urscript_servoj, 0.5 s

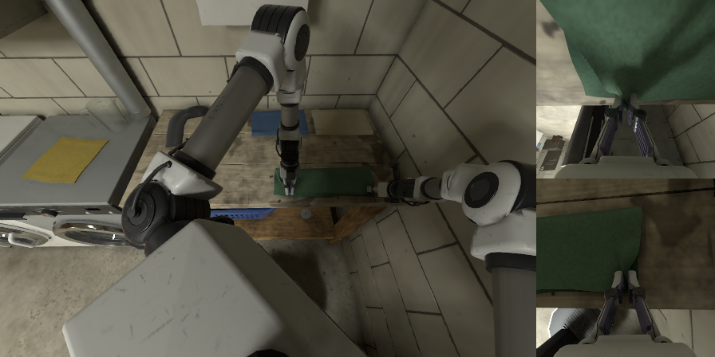R joints 105 -20 74 81 -20 -100, 675 4 884, 31 39 -86, 72 -70 -6, 6. L joints 117 11 112 26 -20 9, 429 245 886, -20 -28 -94, 71 -70 5, 6. Torso joints 751. Camera 107 50 1550, 39 38 -84, 70 -72 0
servoj([1.8369, -0.3429, 1.2861, 1.4090, -0.3576, -1.7459]) # right
rq_move(238) # right
servoj([2.0363, 0.1965, 1.9602, 0.4606, -0.3538, 0.1613]) # left
rq_move(239) # left
set_torso([0.751])

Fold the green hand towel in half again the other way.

servoj([1.8342, -0.3417, 1.2768, 1.3745, -0.3506, -1.7154]) # right
rq_move(246) # right
servoj([2.0375, 0.1864, 1.9535, 0.4762, -0.3625, 0.1547]) # left
rq_move(236) # left
